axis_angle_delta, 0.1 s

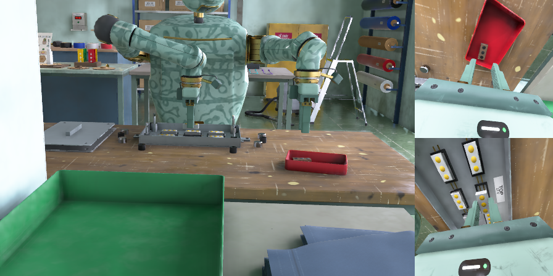R 463 1 61, 0 0 -100, 100 0 0, 21. L 694 327 109, 4 1 -100, 100 0 4, 36. Base. Camera 1954 113 377, -97 -4 -24, -4 100 2

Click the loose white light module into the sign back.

right position: 0.0 0.0 -2.0; rotation: -0.70 -0.59 0.41 0.2; gripper: 0.0
left position: 0.0 0.0 0.0; rotation: 0.97 0.22 -0.13 0.1
